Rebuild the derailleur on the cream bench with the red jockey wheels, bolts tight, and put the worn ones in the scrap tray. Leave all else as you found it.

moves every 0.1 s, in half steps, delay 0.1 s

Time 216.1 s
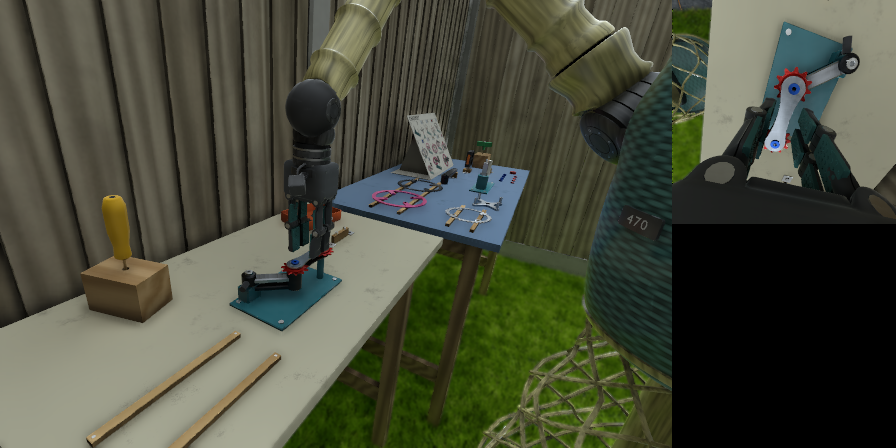C521 R493562392500600500414500551031e549419454

R521482577500470500500e553506586
R525516591500472500500e543520587
R527536594502474499500e537528581
R528544594502476499500e535532575
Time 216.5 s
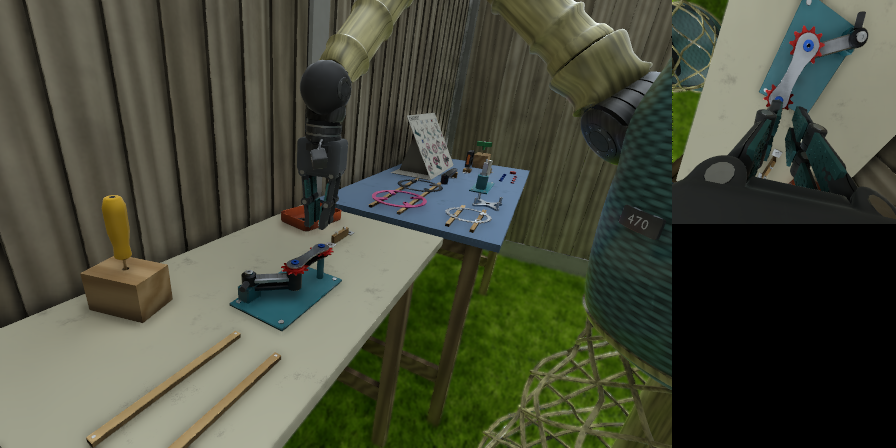C521 R498557408500600499405500532016e560420473

R527546590502478499500e535532569
R525546584502478499500e534532563
R522542573500480500500
R519538561500480500500
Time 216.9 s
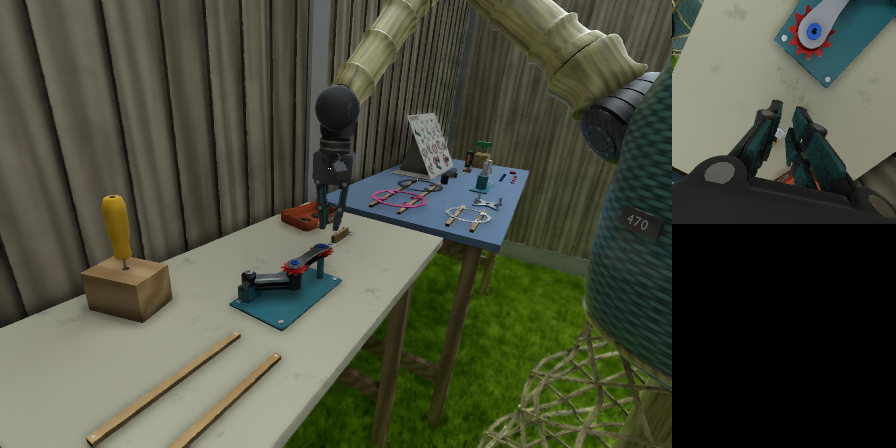C521 R503567428500600500401500514016e567428489

R515534550502486499500
R512532538502492499500
R507526523
R504520513502498499500
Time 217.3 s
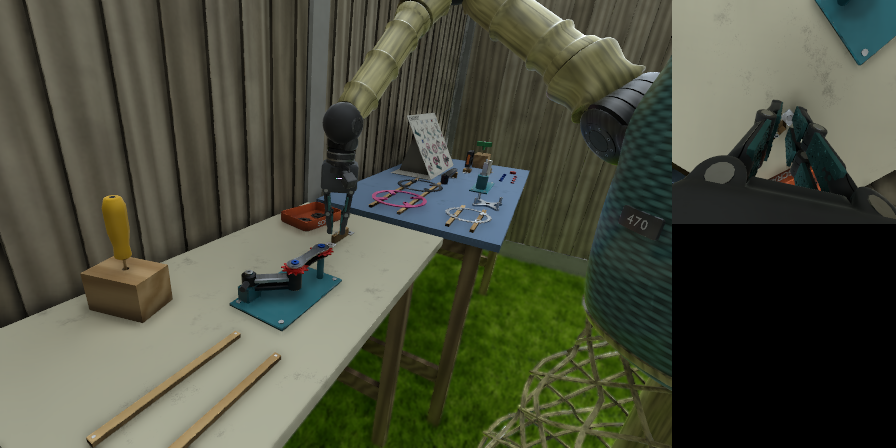C521 R507575440500600499400500503016e571434497

hold
R499504498
hold
hold
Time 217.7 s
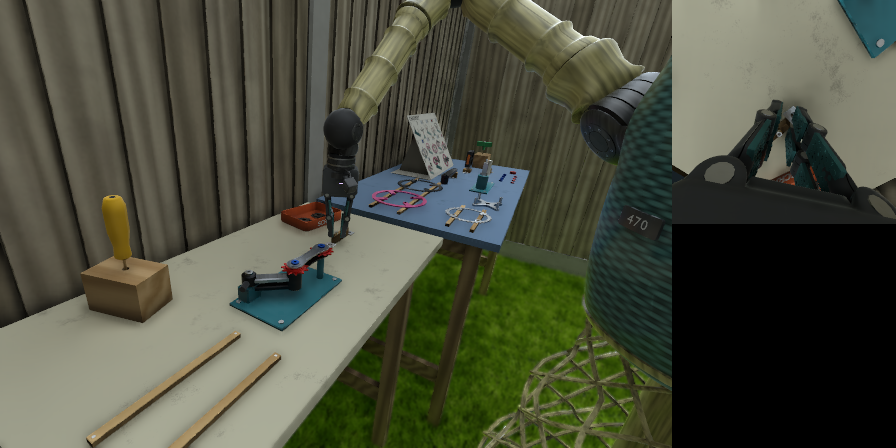C521 R507577441500600500400500502016e571435497

hold
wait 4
R500510500e500506508
R499518502
R499518504
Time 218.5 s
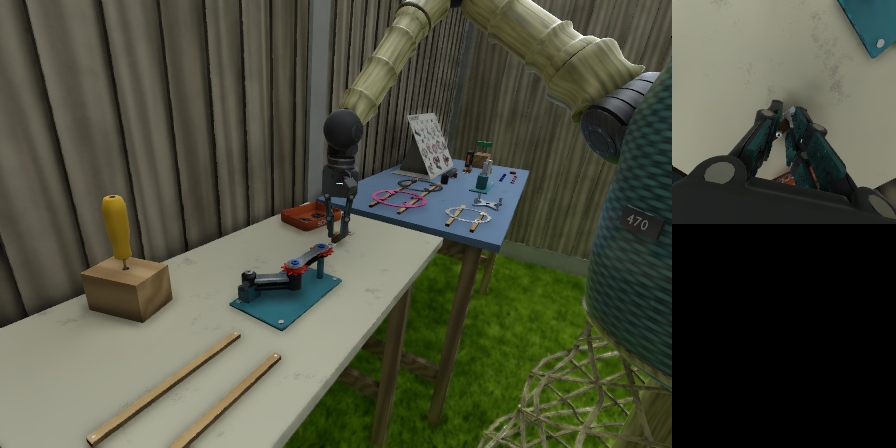C521 R507578441500600500400500502016e570436497

R501514502
hold
R501506498
hold
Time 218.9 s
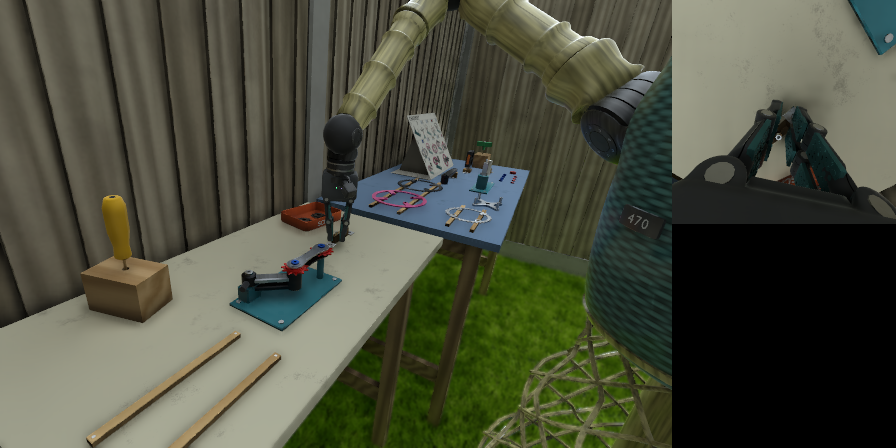C521 R507580442500600500400500502017e569437497

R501508498500498500484
hold
R502506499
hold
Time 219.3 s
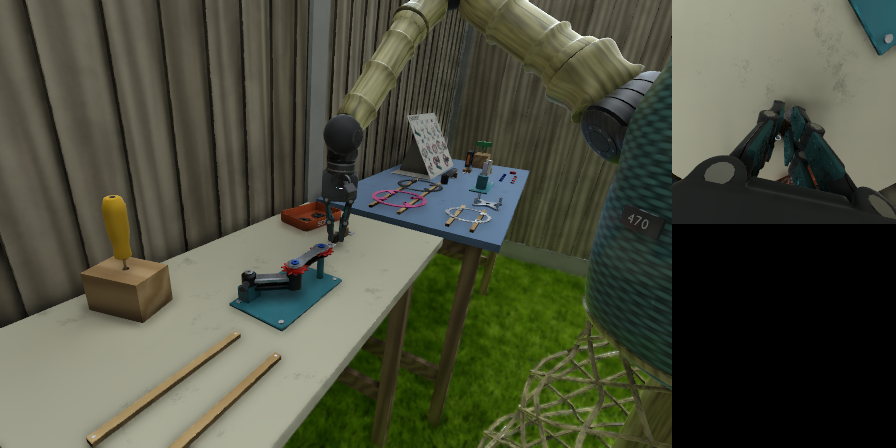C521 R507580442500600501400500502007e568436497

hold
hold
R500500500
R500492500
R500482500
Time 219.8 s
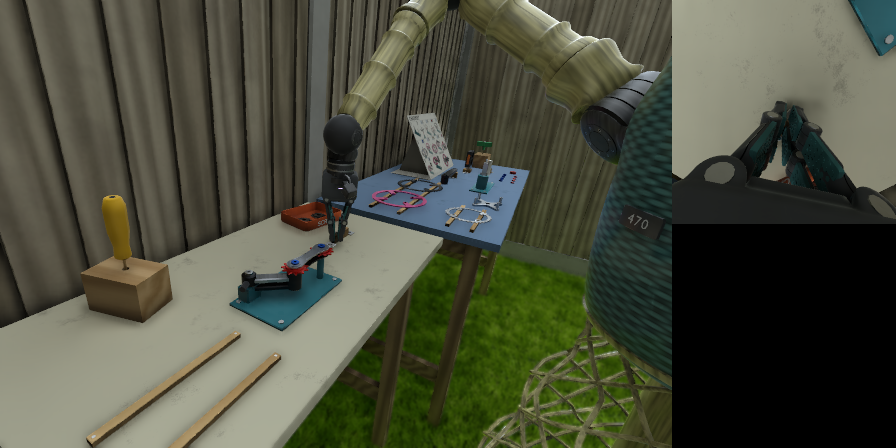C521 R507580442500600500400500502007e569436497

R501470498500502500500
R500454494500504500500e531480505
R497444489500508500500e532476503
R488436468500514500500e516466485
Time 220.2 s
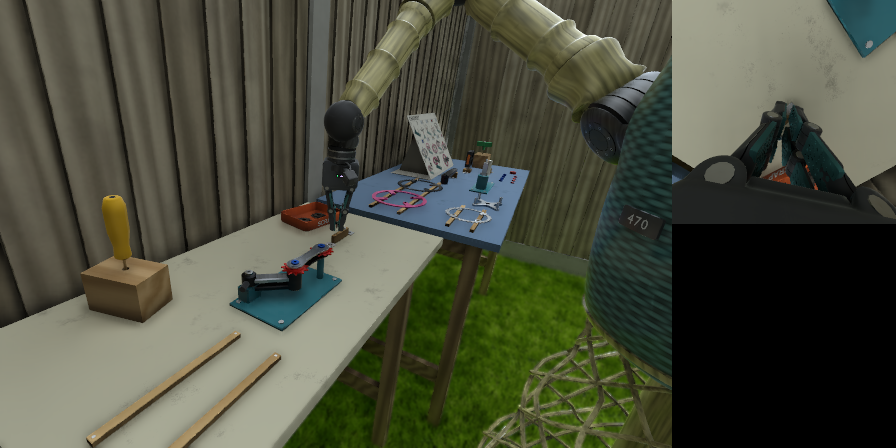C521 R507571441500600500400500504007e573433498

R479434446500518500500e498460465
R473448425500520500500e476462447
R470464415500520500500e459466435
R466480410500518500500e449472430
